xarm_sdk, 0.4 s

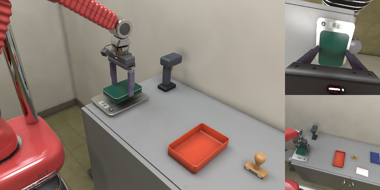R 73 525 63, 0 -1 -100, -100 0 0, 112. Camera 812 2 591, -64 56 -53, 66 76 0
arm.set_servo_cartesian([73.2, 525.3, 62.6, 180.0, -0.4, -90.0])
arm.set_gripper_position(741)

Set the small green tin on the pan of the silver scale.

arm.set_servo_cartesian([72.7, 525.0, 47.4, 179.9, -0.4, -90.0])
arm.set_gripper_position(677)
